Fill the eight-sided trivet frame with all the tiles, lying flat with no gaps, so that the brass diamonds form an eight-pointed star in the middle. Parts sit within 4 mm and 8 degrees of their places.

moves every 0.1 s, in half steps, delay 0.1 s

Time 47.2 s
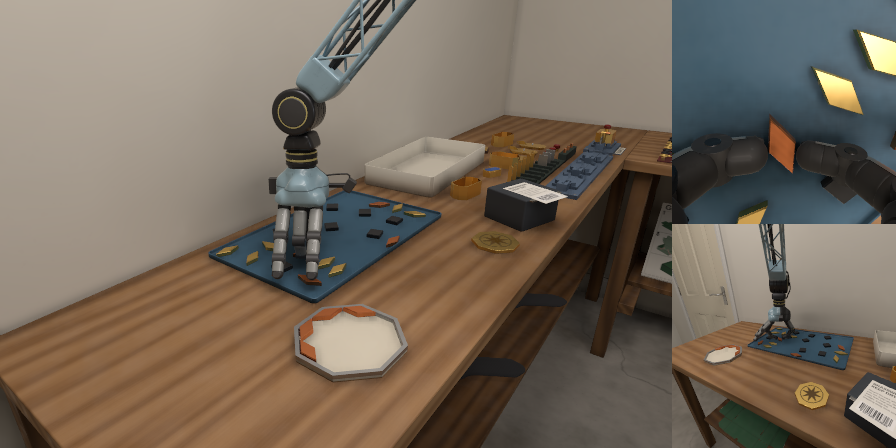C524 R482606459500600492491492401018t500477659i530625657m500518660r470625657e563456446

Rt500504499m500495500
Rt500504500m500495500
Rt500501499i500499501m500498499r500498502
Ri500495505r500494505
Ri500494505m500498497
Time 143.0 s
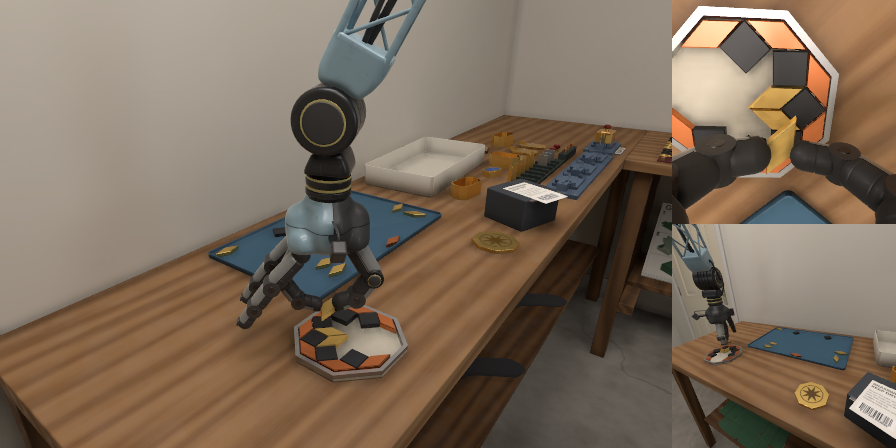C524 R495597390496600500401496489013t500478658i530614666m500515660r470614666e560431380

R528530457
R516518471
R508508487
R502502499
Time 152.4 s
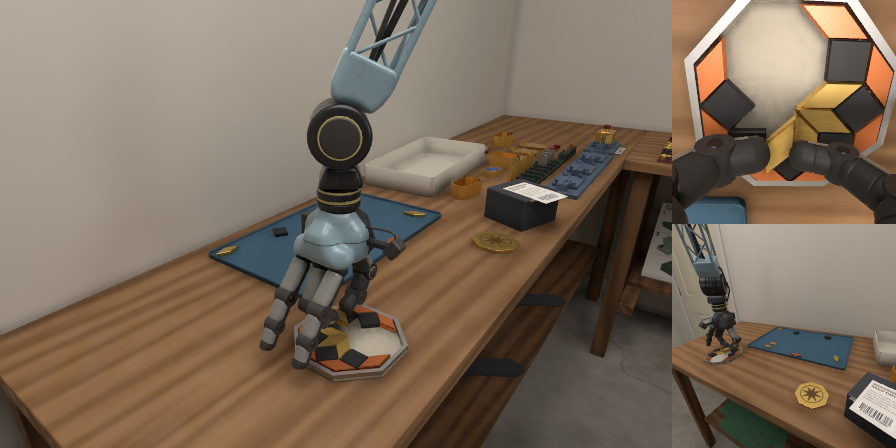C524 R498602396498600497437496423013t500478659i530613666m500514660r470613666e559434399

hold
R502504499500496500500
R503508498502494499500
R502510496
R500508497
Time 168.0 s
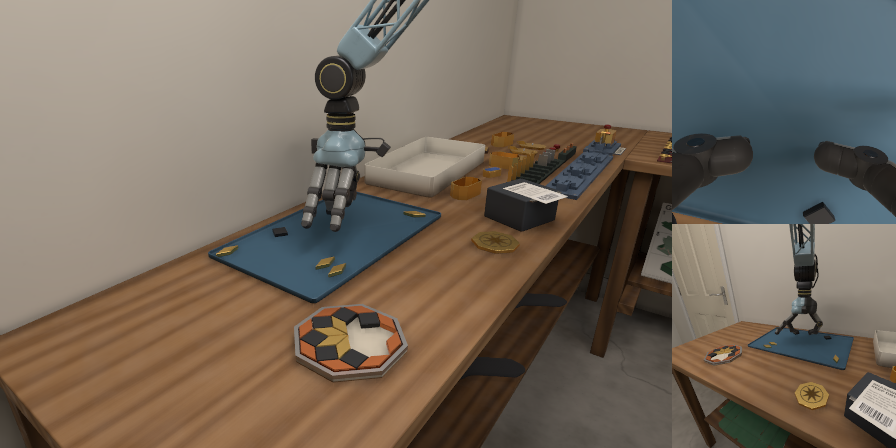C524 R500595494500600496473496404043t500466658i530624657m500532660r470623659e578449461

R480506621501462502500e510572557
R483514602501470502500e506570548
R487522579501476502500
R490524557503482500500
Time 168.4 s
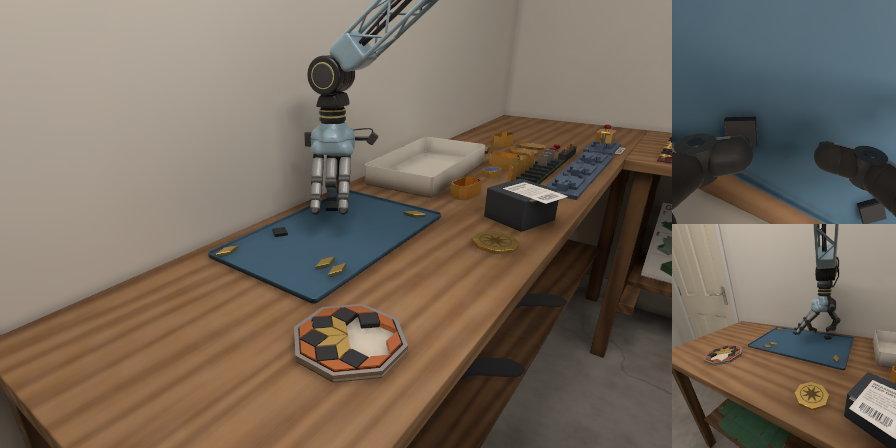C524 R497598515500600495495495400043t500466658i530624657m500532660r470623659e579463471

R492520540503488500500
R495510521501494502500
hold
R500498500
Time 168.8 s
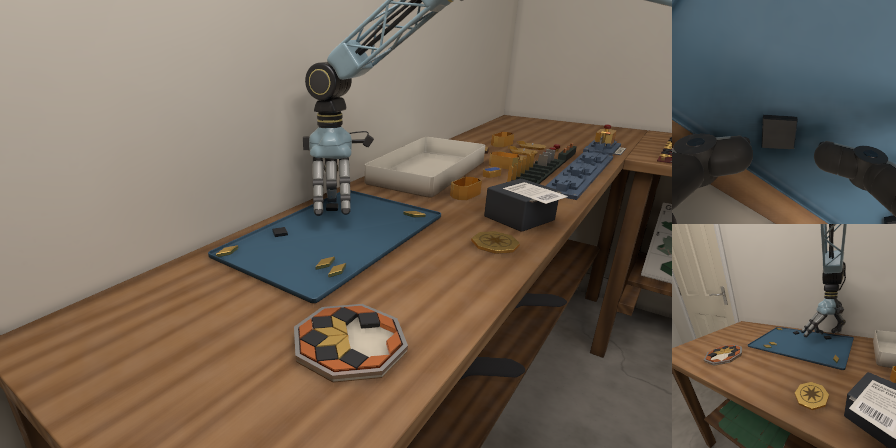C524 R496601521500600496501496400043t500466658i530624657m500532660r470623659e579469473

hold
hold
R501510502502504499500t500505500m500496500r500502498
R500520503500506500500t500506500m500495500
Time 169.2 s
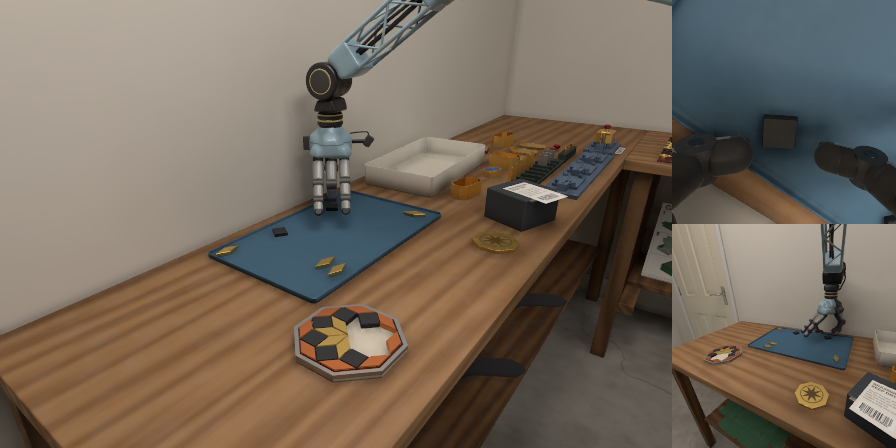C524 R496601521500600496500496400042t500466658i530624657m500532660r470623659e579469473

R498526501t500506500m500495500
R500524503500502500500t500504500m500495500
R502518499t500503500m500495500
R499514498m500495500
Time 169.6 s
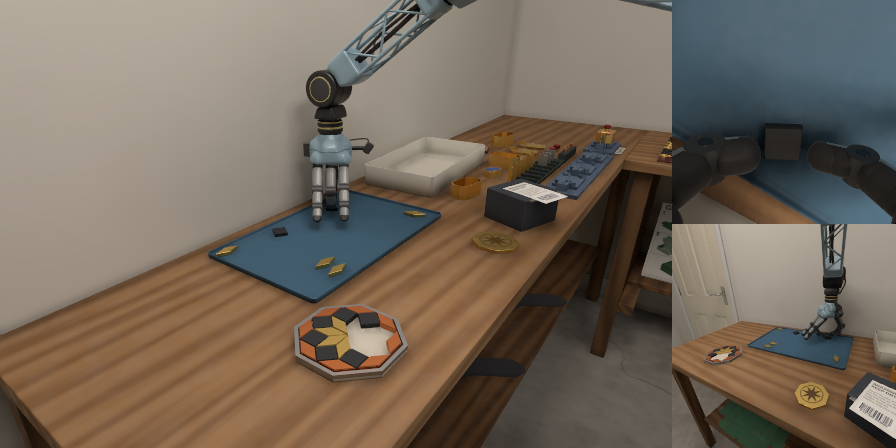C524 R496606521500600496498496400030t500472658i530624657m500525660r470622660e578473474

R500506500t500503500m500495500
Rt500503500m500495500
Rt500504500m500495500
Rt500504500m500495500
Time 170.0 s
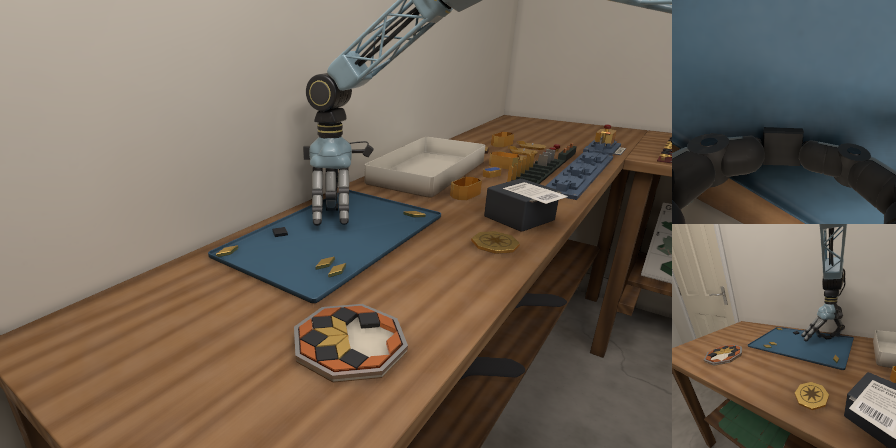C524 R496607521500600496498496400023t500474658i530624657m500520660r470622660e578473474

Rt500499500m500499500
Rt500501498i500498502m500497498r500501499
Ri500496504r500499501
Rt500502498i500495504m500496498r500498502
Rt500503499i500493506
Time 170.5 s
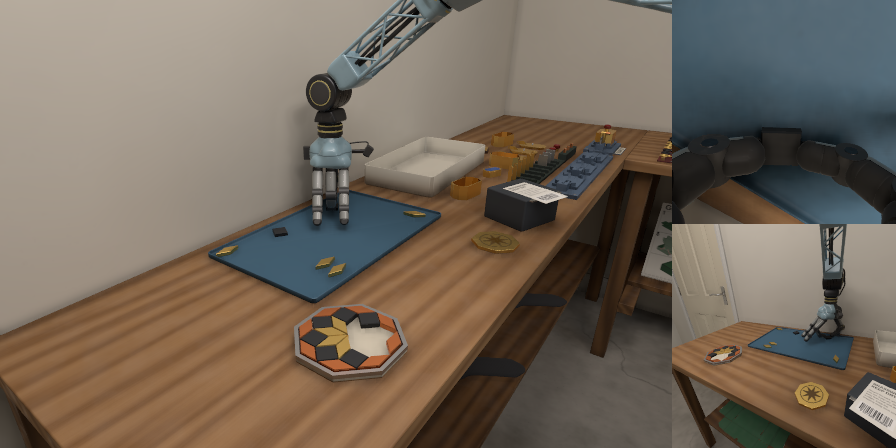C524 R496607521500600496498496400022t500474658i530621660m500519660r470620661e578473474

R500494500i500493505r500498501
R500482500i500494504
R502466486
R504454462t500502499i500498501r500495503
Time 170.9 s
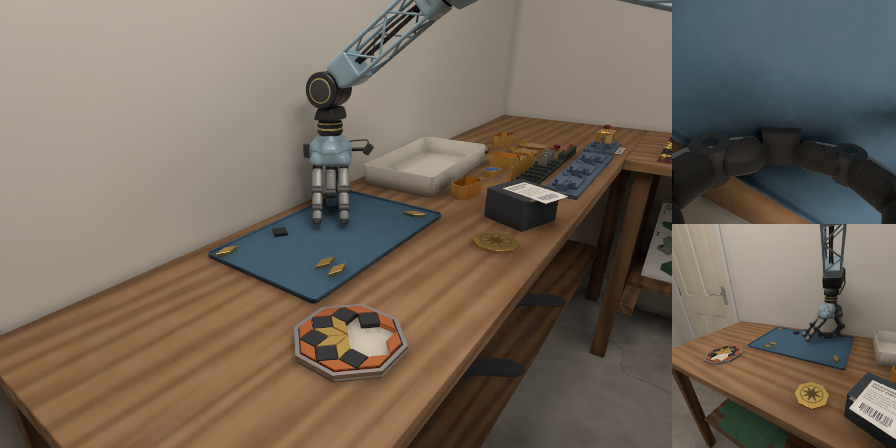C524 R496605521500600496498496400022t500474658i530614665m500519660r470618663e578473474

R507452435
R509458418500498500500
R511472400500496500500
R514486381
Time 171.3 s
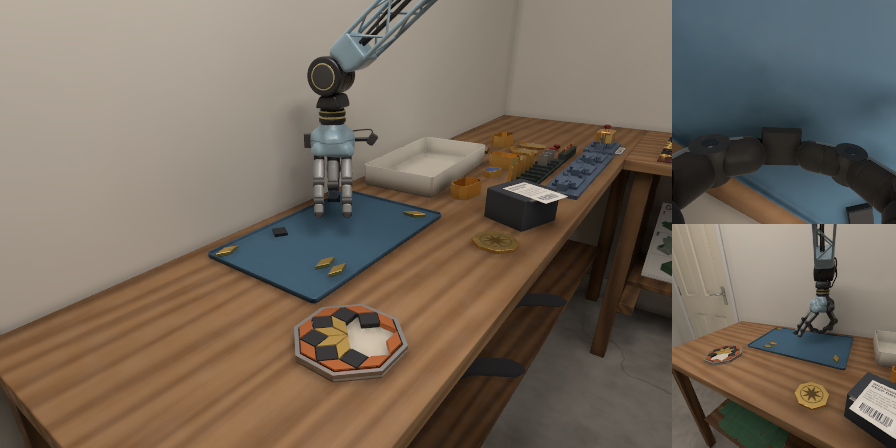C524 R497596505499600497499497400022t500474658i530613666m500519660r470613665e580456467

R516496364499496498500
R517498358499496498500
R517500358499496498500
R517500358499496498500
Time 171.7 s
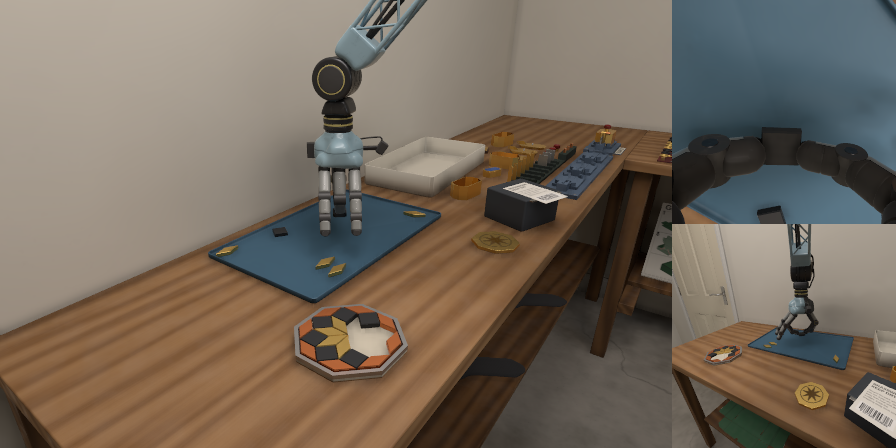C524 R501595477500600497502497400022t500474658i530613666m500519660r470613665e577443455

R518500355497496500500
R518498355497496500500
R516498357499496498500
R516498357499494498500
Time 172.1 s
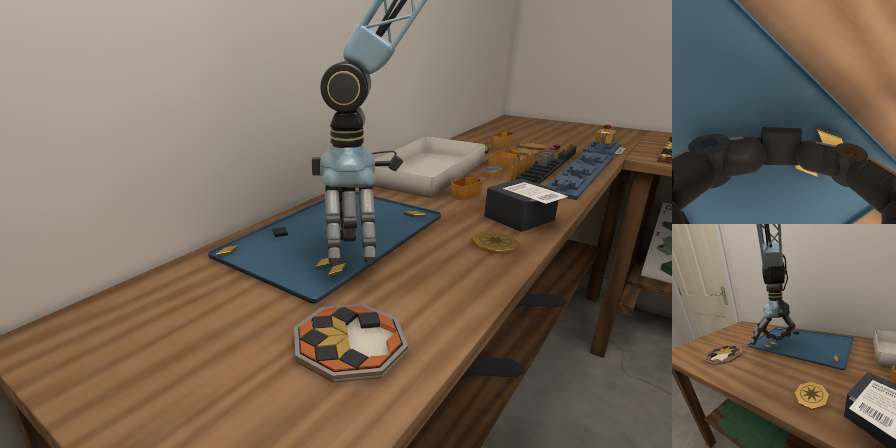C524 R504595448500600497504497400022t500474658i530613666m500519660r470613665e574434441

R516500357
R517500358500496500500
R516500357500496500500
R515498355499496498500
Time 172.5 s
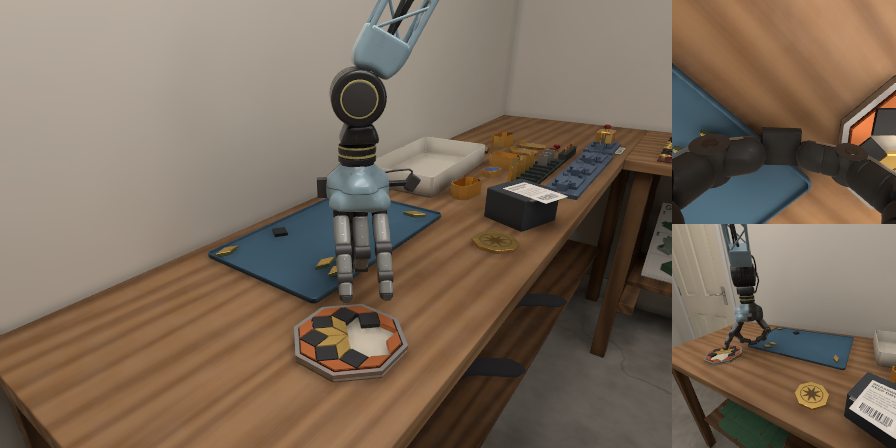C524 R507595419500600497507497400022t500474658i530613666m500519660r470613665e569429425

R518500363497496500500e481486414
R515504372497496500500e483490416
R514514388500496500500e481500427
R511526410e476512441
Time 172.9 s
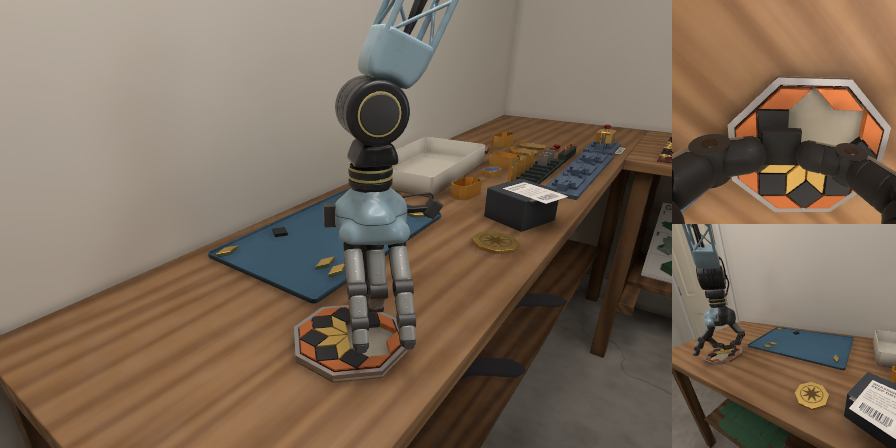C524 R510596393500600497510497401022t500474658i530613666m500519660r470613665e566427408

R509532434500498500500e475518456
R504528452e479518468
R503518470e487512479
R502510486e494508492
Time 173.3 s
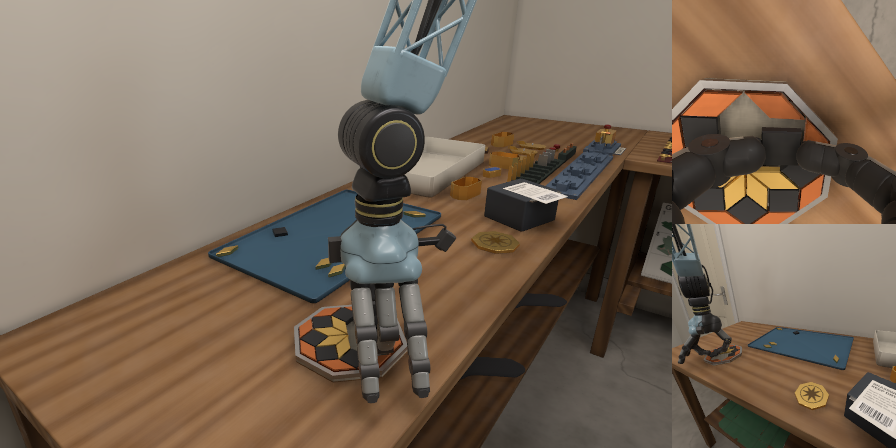C524 R512602382501600497511497401022t500474658i530613666m500519660r470613665e562430400

Re499502498
hold
hold
R498502504499498498500
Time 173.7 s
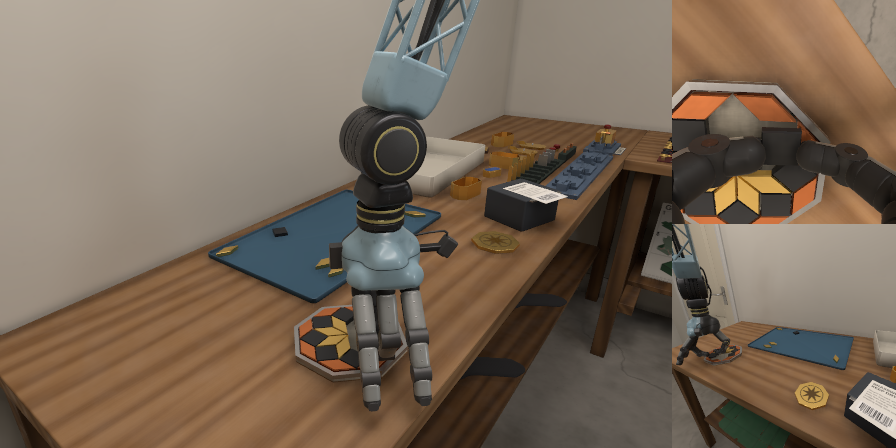C524 R512602382500600497511497401022t500474658i530613666m500519660r470613665e561430399

R496506505
R496508505
R500510500
R502510499
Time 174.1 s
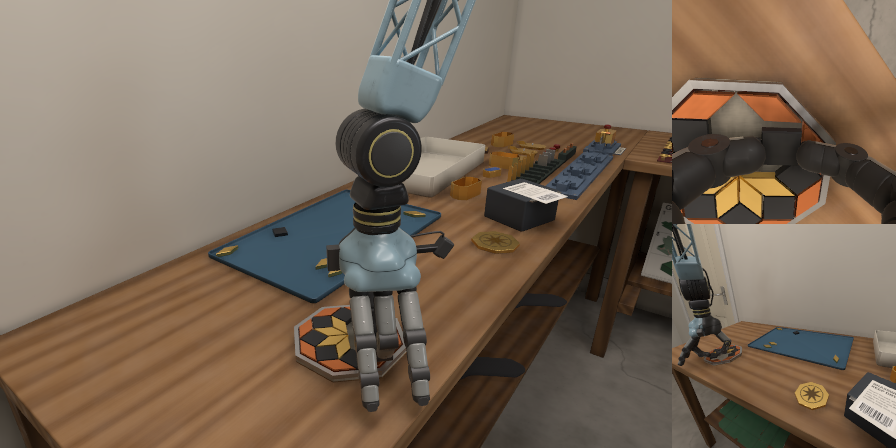C524 R511603383501600496512496401022t500474658i530613666m500519660r470613665e561431401

R502512499
R502508499
R505502496
hold
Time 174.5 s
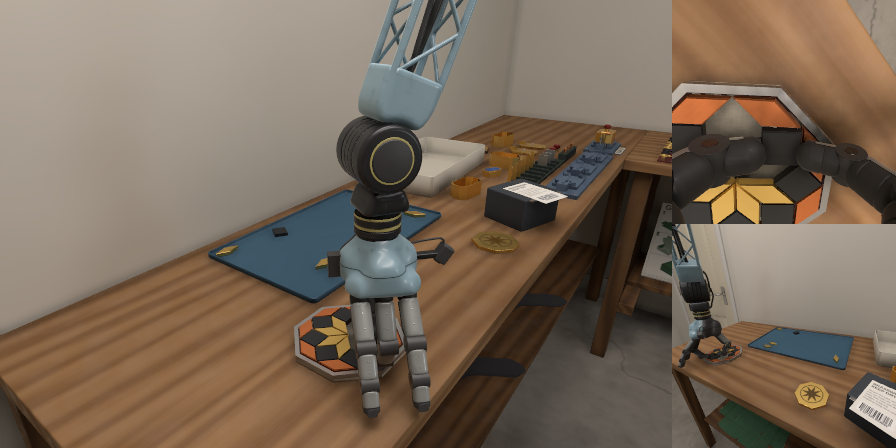C524 R511605382501600496512496401022t500474658i530613666m500519660r470613665e560433400

hold
hold
Rm500497499
Rt500501500m500499500
Rt500499500m500501500
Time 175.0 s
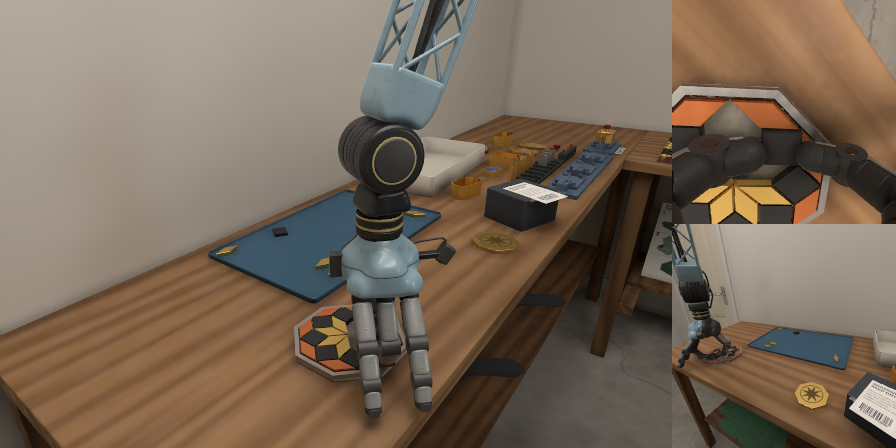C524 R512605382501600496512496401022t500474658i530613666m500519660r470613665e560433400

R500496500
R500486500t500498500m500502500
R498476504502502499500t500497500i500504497m500505500r500504497
R491466524502510499500t500494500i500508495m500508500r500508495
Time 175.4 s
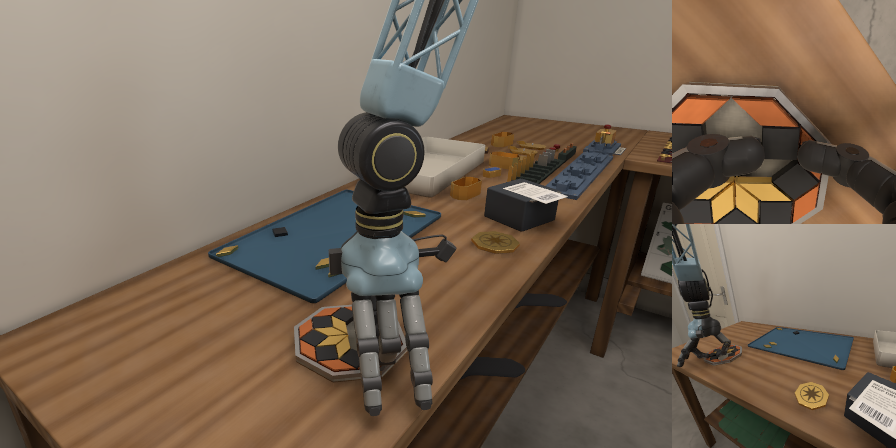C524 R512603382502600497511496401025t500473658i530613665m500521660r470614665e561431400

R480462550500520500500t500491501i500508494m500510500r500508494
R470464574500528500500t500489503i500507495m500511501r500507495
R465470588500532500500t500488508i500504496m500512506r500503497
R457482604503538500500t500492507m500510507r500505496
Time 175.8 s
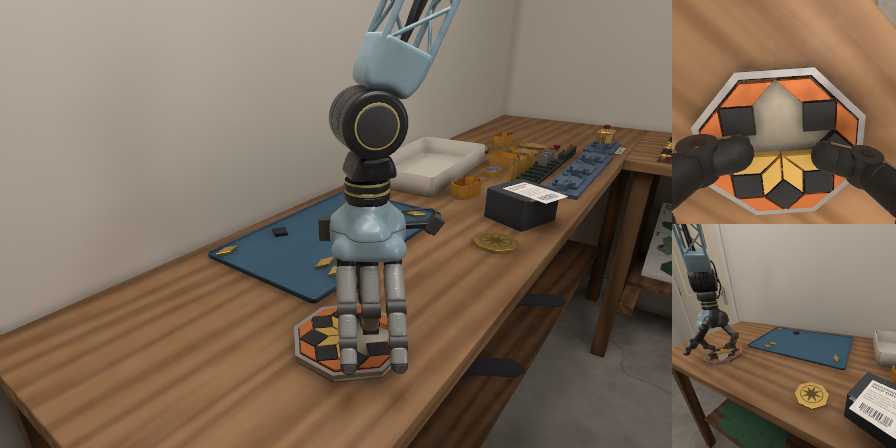C524 R507597393501600497497497400044t500464660i530622659m500532661r470620661e564428405

R451494618503544500500t500496504i500501499
R448500628503548500500i500505496m500502502
R447500631503548500500i500505496e488530538
R449500630504548499500t500501499
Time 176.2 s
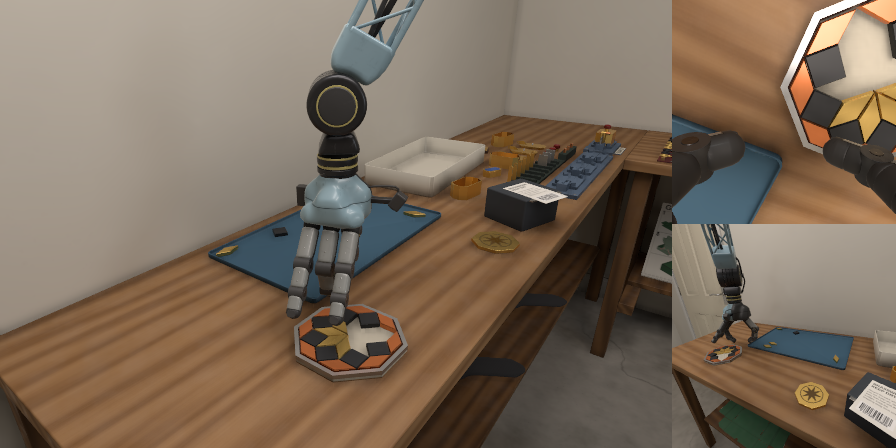C524 R496595420501600498463498407058t500458666i530624657m500540667r470625657e564432417

R446500629504548499500
R448502628504548499500t500500499
R447500631503548500500
R448498628503548500500
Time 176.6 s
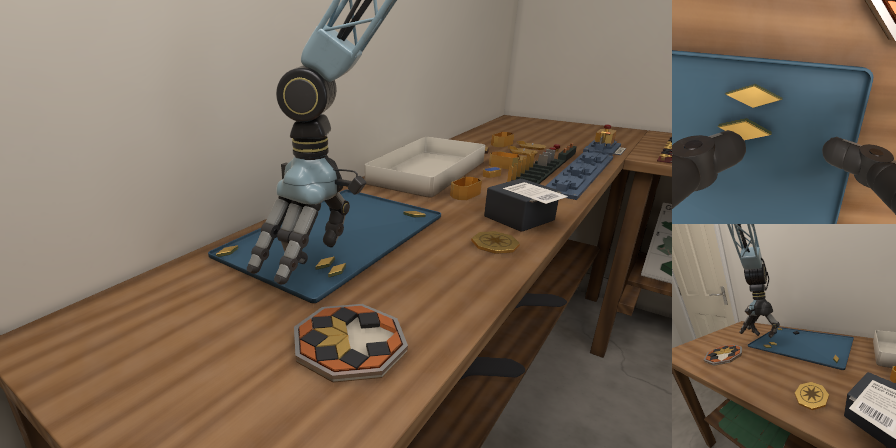C524 R486595446501600500434501425058t500459665i530623658m500540667r470625657e560441424

R448500628503548500500
R448502625504546499500
R449504620504544499500
R457510604503538500500
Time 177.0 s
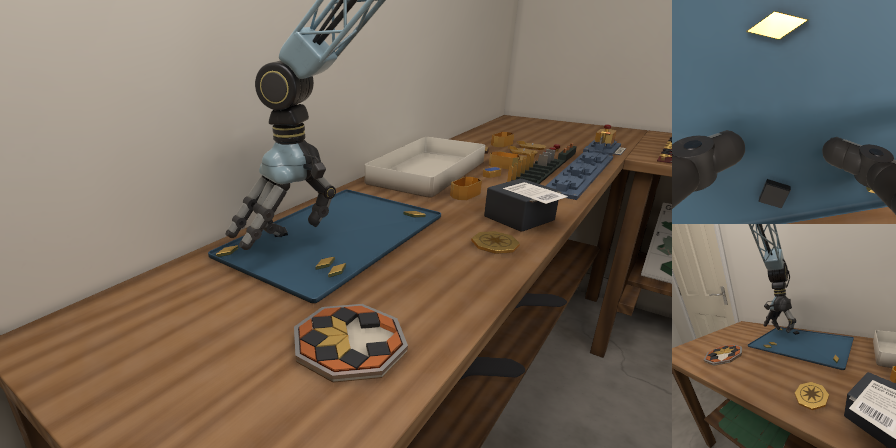C524 R475595472503600501413503451058t500459665i530623658m500540667r470625657e556455432

R464516583503530500500
R475516561503522500500
R481514541501516502500
R492508523501508502500
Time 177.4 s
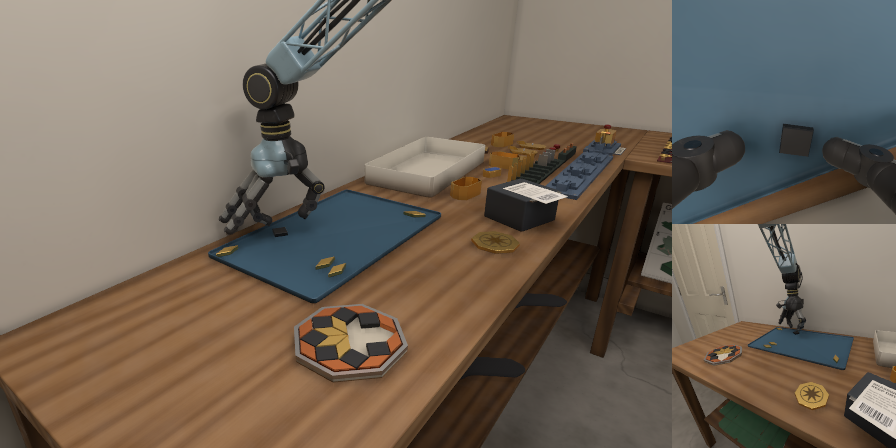C524 R470598485503600501406503467058t500459665i530623658m500540667r470625657e553467438

hold
hold
hold
R500500500
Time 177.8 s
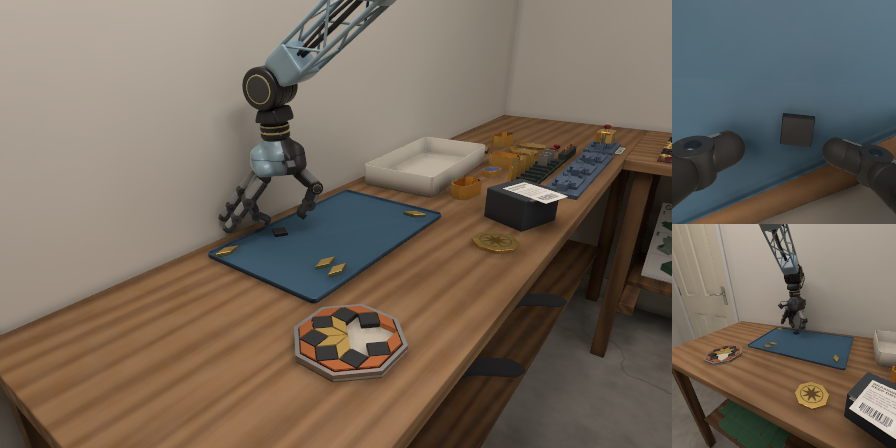C524 R469599486503600501405503468058t500459665i530623658m500540667r470625657e553468438

R504496492500506500500
R512490479498514501500
R520484463498522504500
R528480450499528506500
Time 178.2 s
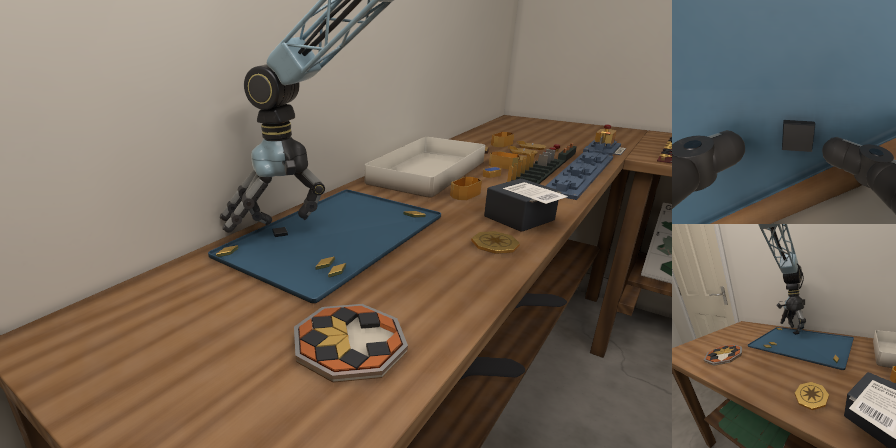C524 R471597483502600500403502476058t500459665i530623658m500540667r470625657e554463436

R536484434500536507500
R542492422499542508500
R547498416499548508500
R549500414500548510500
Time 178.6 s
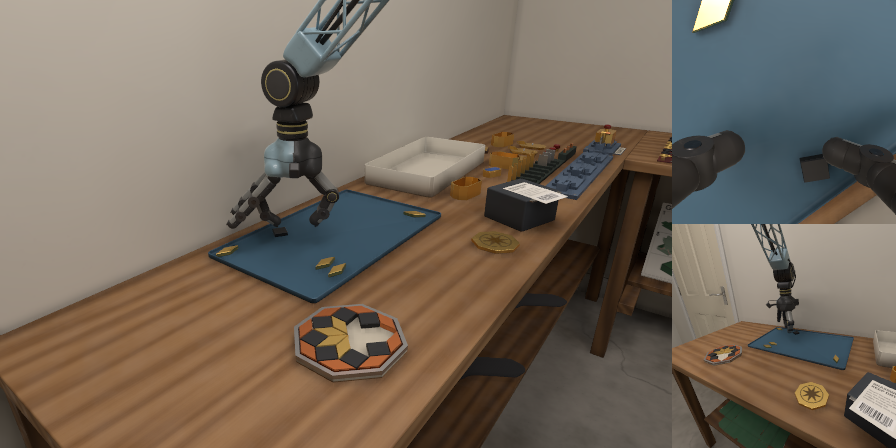C524 R479595468496600500400496504058t500459665i530623658m500540667r470625657e557448427

R544504418502544509500
R538508430500538507500
R530514446501530504500
R522512462500522503500
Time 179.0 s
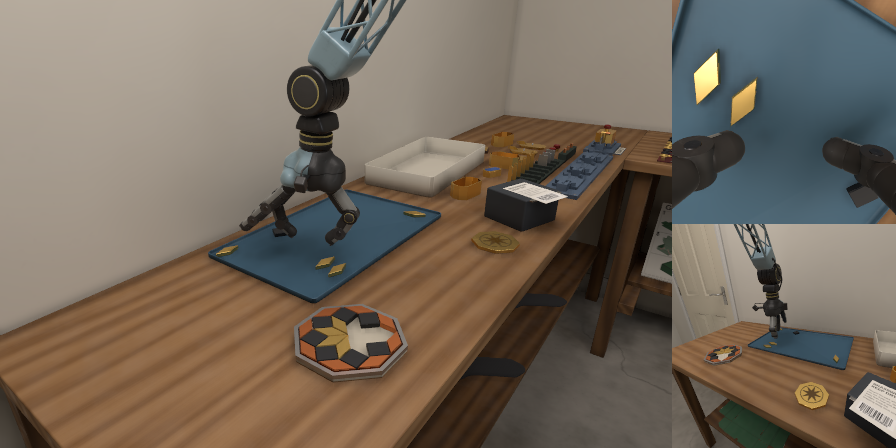C524 R486596455491600503405490529058t500459665i530623658m500540667r470625657e558440418

R514508475501514502500
R504504489500506500500
R500502497
hold
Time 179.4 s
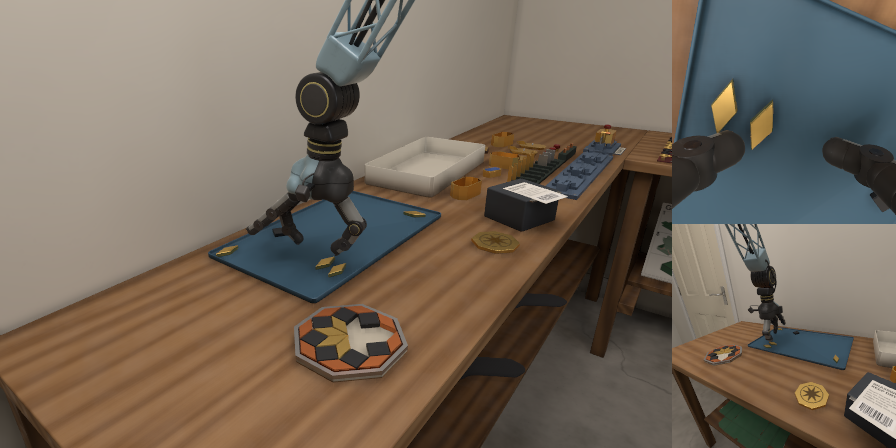C524 R488598450490599504408489537058t500459665i530623658m500540667r470625657e558438413

hold
R491510502500498500500
R485522506500496500500
R486528505
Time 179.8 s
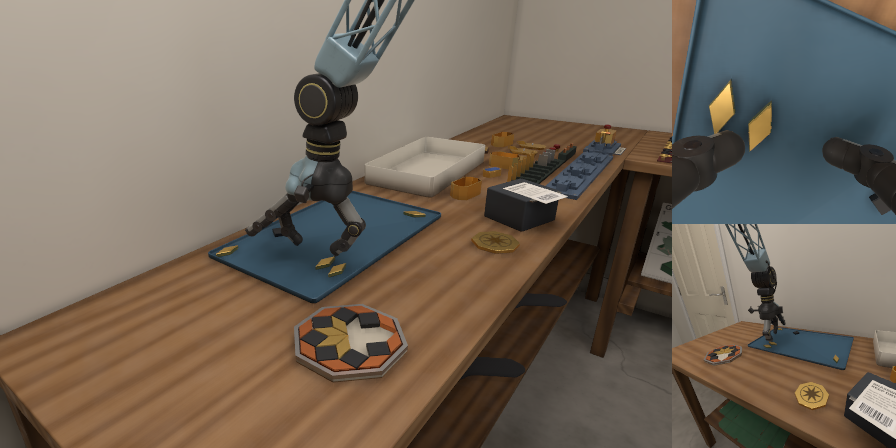C524 R487600451490599504407490536058t500459665i530623658m500540667r470625657e557441413

R494522502
R498514501
R500510500
R498506501
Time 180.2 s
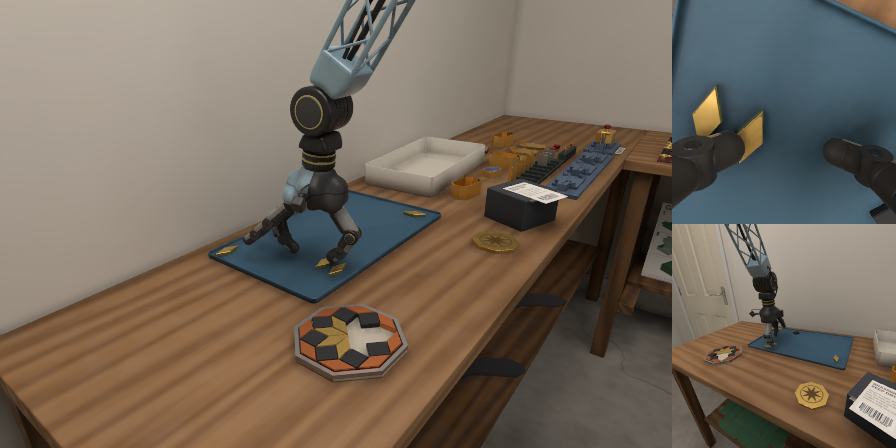C524 R486604451490599504407490536058t500459665i530623658m500540667r470625657e555444414

R496502501
R488502504t500500501
R482502509t500500501
R477502509
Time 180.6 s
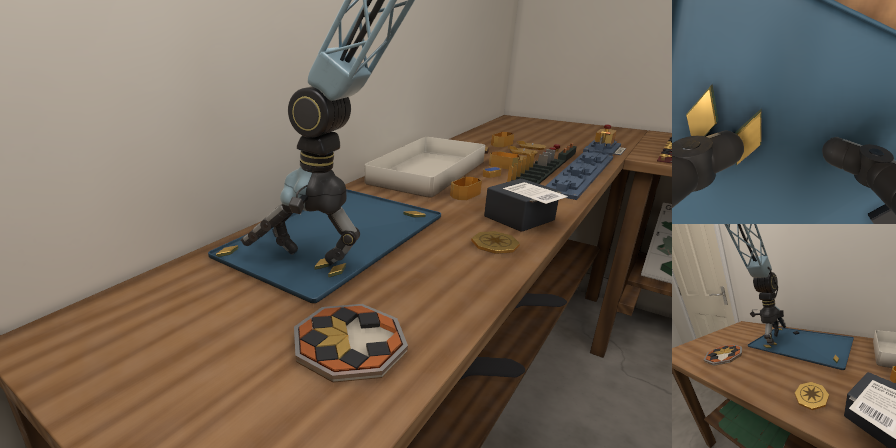C524 R484604452491600503407490536059t500457665i530623658m500540667r470625657e555445414

R477500509
R485500506
R492496503
R498488501t500502500
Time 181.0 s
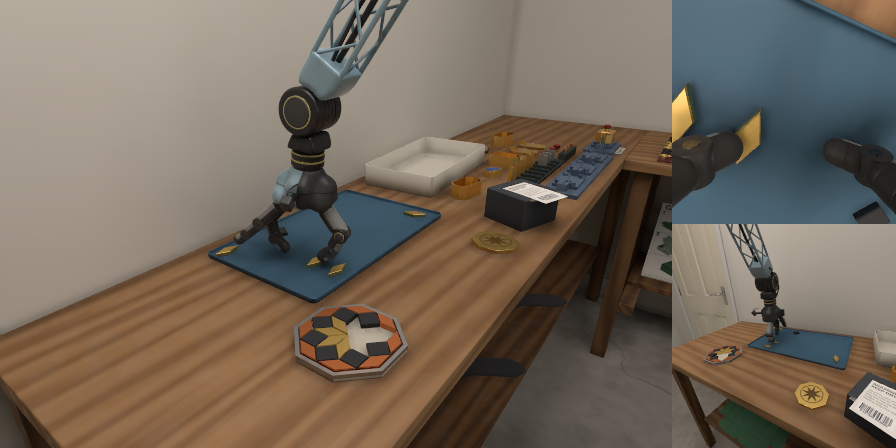C524 R481603453491600504407490536059t500457666i530623658m500540667r470625657e554446415

R502480499
R504484499500508500500t500501500
R506492498499518498500
R506500498499530498500e489504468
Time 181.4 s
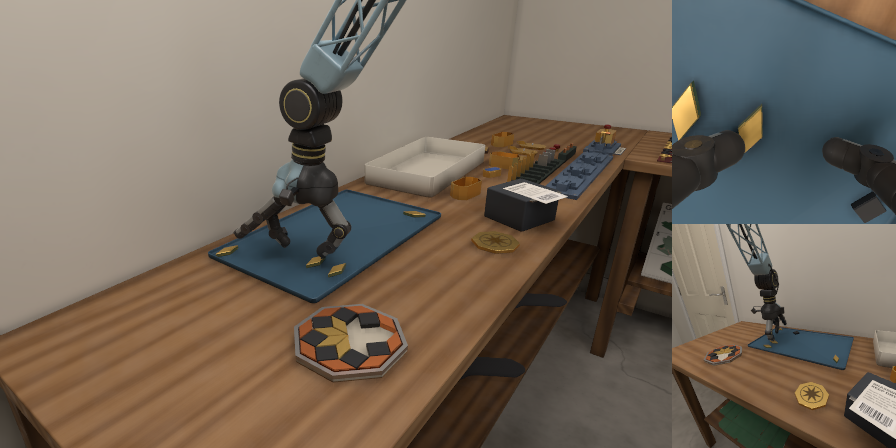C524 R482601453491600504409490541058t500459666i530623658m500540667r470625657e555444413

R509500496499538498500
R511498494498544497500
R514498495498550497500
R512500496496552495500
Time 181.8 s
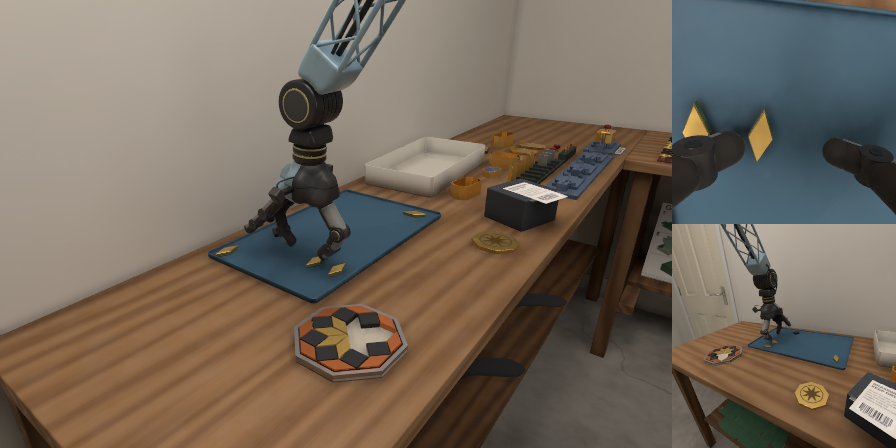C524 R484600452494600505425492566058t500459666i530623658m500540667r470625657e553445406

R514500495496552495500
R512500496498546497500
R510500497499540498500
R508500497499528498500
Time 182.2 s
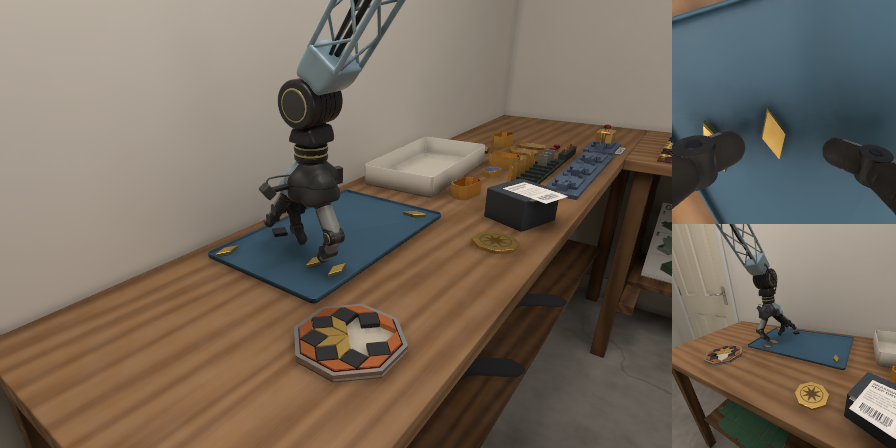C524 R487601451498600504451496587058t500459666i530623658m500540667r470625657e551446401

R506500498499520498500
hold
hold
hold
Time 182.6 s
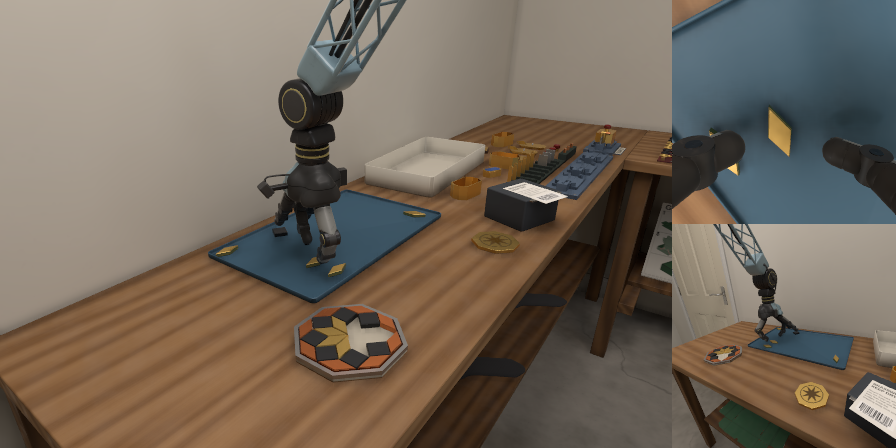C524 R487601451499600503459496591058t500459666i530623658m500540667r470625657e551447399

R500502500t500503495m500496495
Rt500505492m500495493
R500504500t500504493m500495494
R500506500m500496497
R502506499m500496499
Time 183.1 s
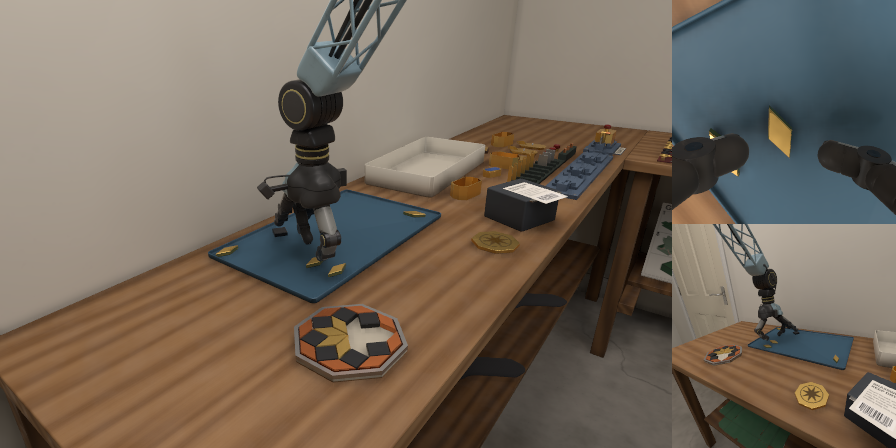C524 R487601451499600503459496591048t500463659i530623658m500534661r470625657e550447400

R502506499t500501500
R502504499t500502501m500495500
R501506502t500503501m500495500
R500504500t500503501m500495500
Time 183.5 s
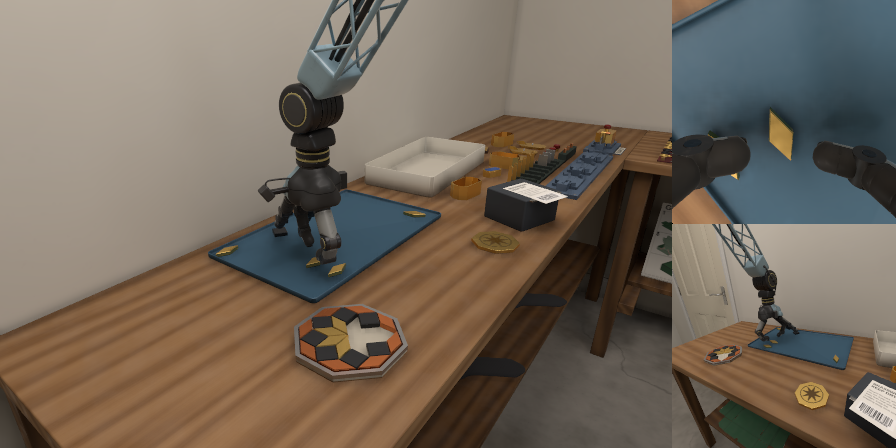C524 R487602451499600503459496591042t500465658i530623658m500530660r470625657e550448400

R500506500m500495500
R502510499t500505500m500495500
R502514499t500506500m500495500
R500516500m500495500
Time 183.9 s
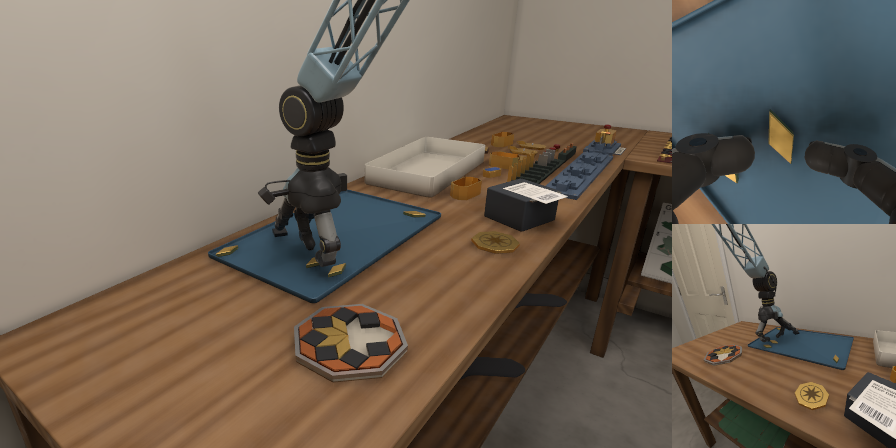C524 R488604451499600503459496591033t500468658i530623658m500524660r470625657e549449400

R500516500t500505500m500495500
R501512502t500504500m500495500
R500506500t500504500m500495500
Rt500504499m500495499
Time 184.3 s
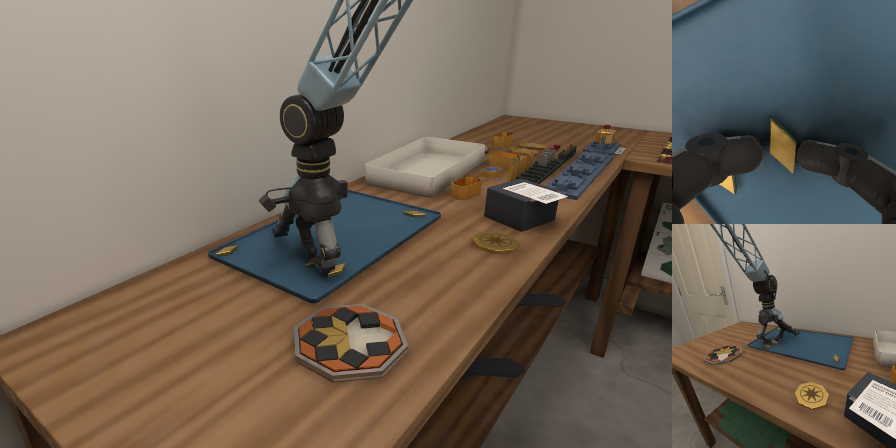C524 R488607451499600503459496591022t500473659i530623658m500518660r470625657e549451401

R500500500t500505499m500495499
Rt500505499m500495500
Rt500505500m500495500
Rt500500499m500499500
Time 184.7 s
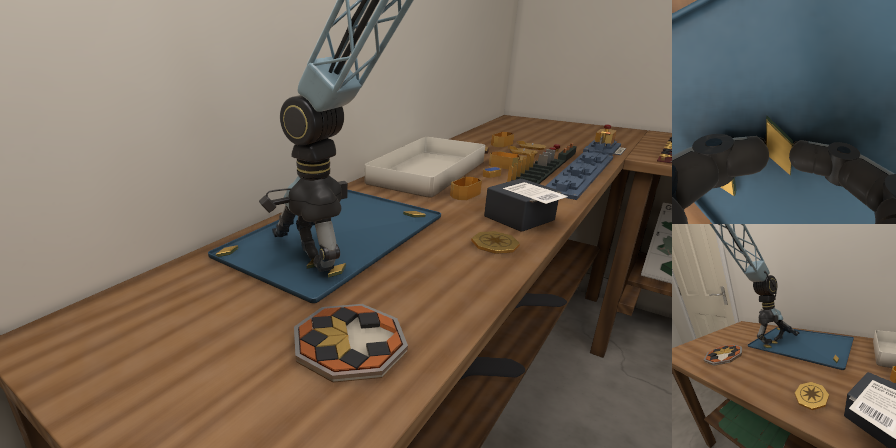C524 R488607451499600503459496591013t500477658i530623658m500514660r470625657e549451401

Rt500501499i500499501m500498498r500497503
Ri500497502r500495504
Rt500503499i500496503m500496498
Rr500496503
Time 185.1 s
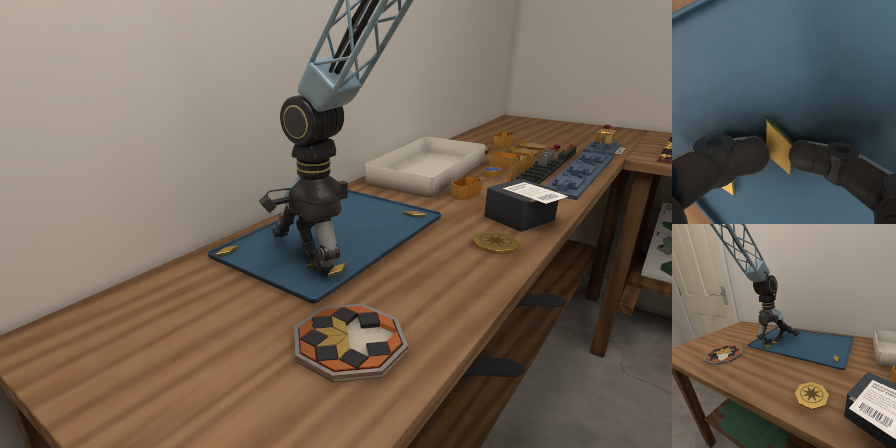C524 R488607451499600503459496591013t500477658i530621660m500514660r470621660e549451401

R500494500i500494504r500494504
R500482500
R503468490500498500500i500495504r500495504
R509458471500492500500
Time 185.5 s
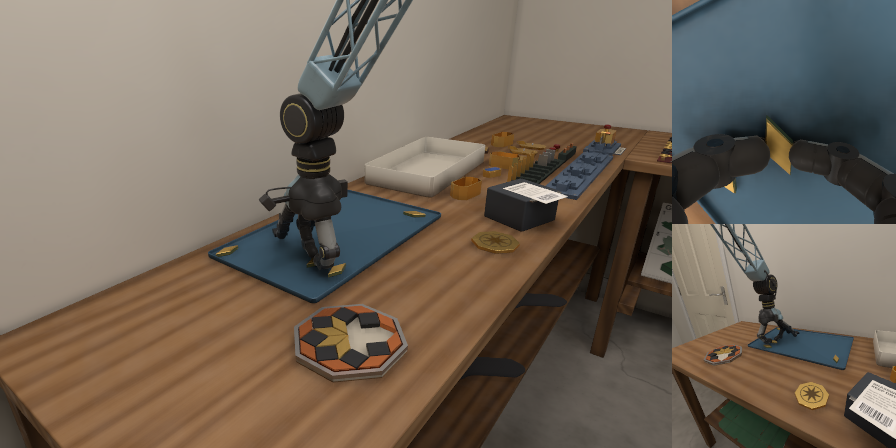C524 R488605451499600503459496591013t500478658i530615664m500514661r470615664e550448400

R515456449500488500500
R518458437500484500500
R521470425499480498500
R528484410499476498500
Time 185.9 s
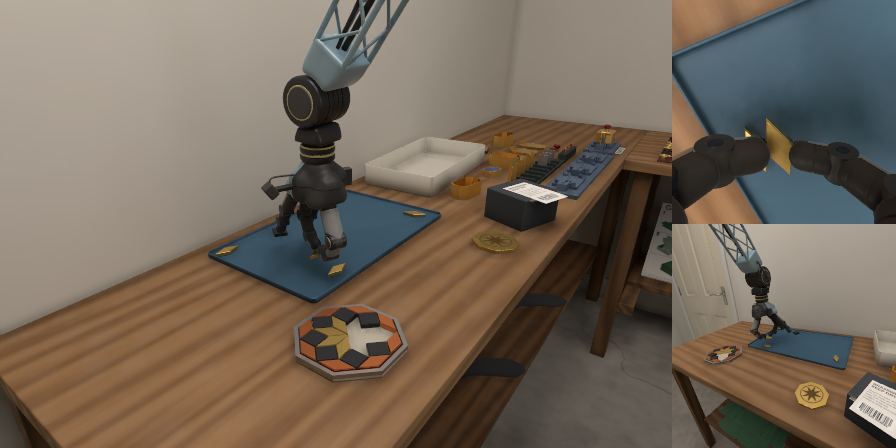C524 R491597441498600503451496587013t500478658i530614666m500514661r470613666e555439394

R532494395499474498500
R535498385499472498500
R533502389502472499500
R528506397500472500500
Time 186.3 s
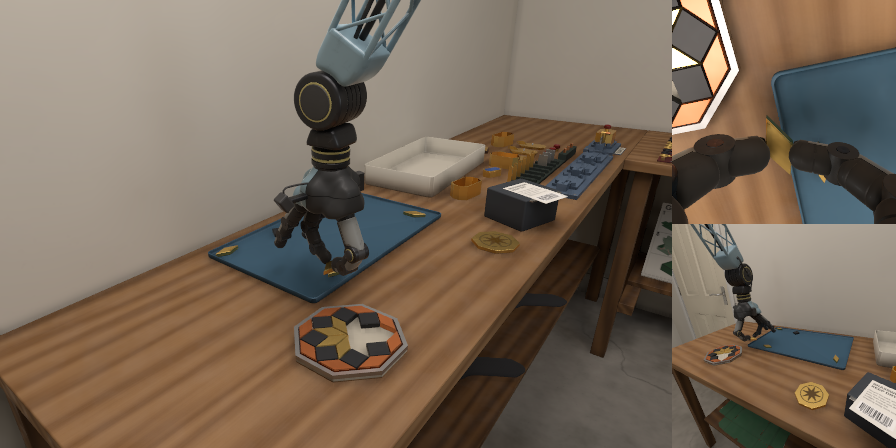C524 R497595419498600502435497576013t500478658i530613666m500514661r470613666e559432384

R525514412499476498500
R521522430499482498500
R517528445499486498500
R512526459499490498500
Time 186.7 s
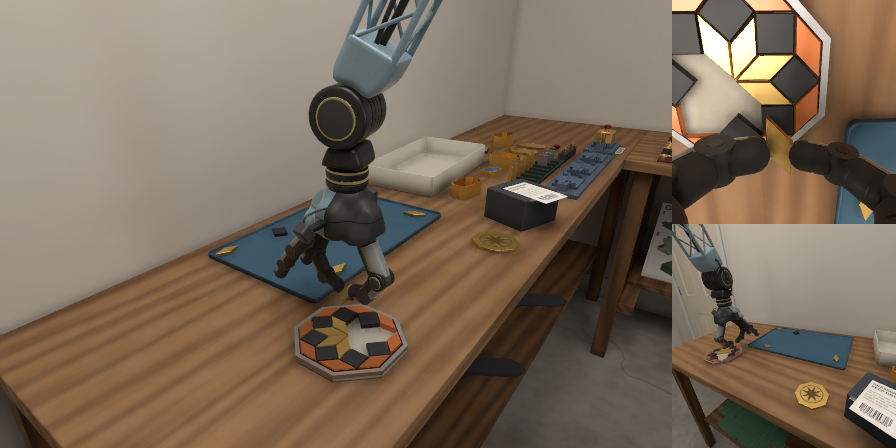C524 R502599403498600503424496565013t500478658i530613666m500514661r470613666e560431377

R507516475500494500500
R504508489
hold
R501500502
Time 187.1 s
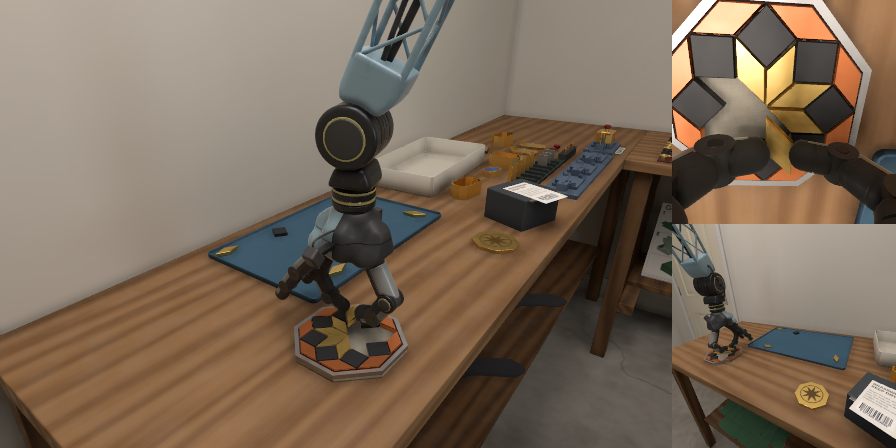C524 R503602398497600503422496562013t500478658i530613666m500514661r470613666e559432376

hold
R500500500
R502504499
R502510499
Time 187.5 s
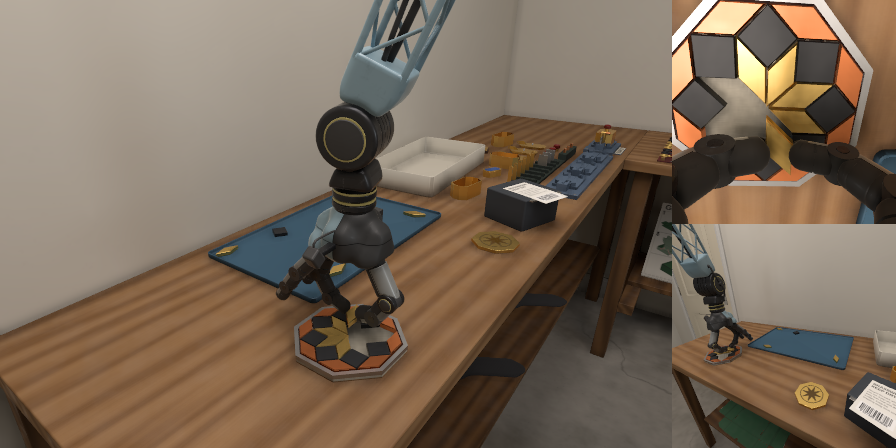C524 R503602398498600503422496562013t500478658i530613666m500514661r470613666e559432376

R502512499
R500510500
R500510500
R500510500
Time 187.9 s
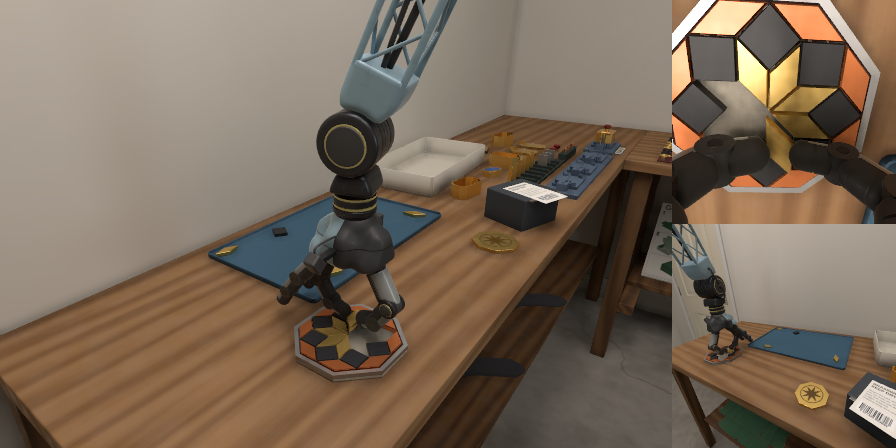C524 R503604398498600502422497562013t500478658i530613666m500514661r470613666e558434376

R501508502500498500500
R500502503
hold
hold
